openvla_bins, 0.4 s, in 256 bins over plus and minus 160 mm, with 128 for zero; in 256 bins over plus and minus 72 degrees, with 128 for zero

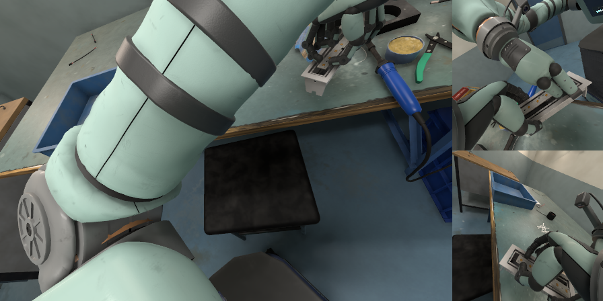R 169 -150 336, 11 68 73, -67 -49 56, 5, tips 16 25 91, 17 48 92, 5 38 53. L 217 -199 355, 18 66 73, -73 -41 55, 32, tips 12 -16 104, 18 -61 105, 4 -61 105. Camera 356, -31 -47 -83

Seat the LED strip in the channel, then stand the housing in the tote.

121 130 124 128 128 127 0 128 128 128 128 128 128 128 128 128 128 128 128 128 128 128 54 128 128 128 128 128 128 128 128 128
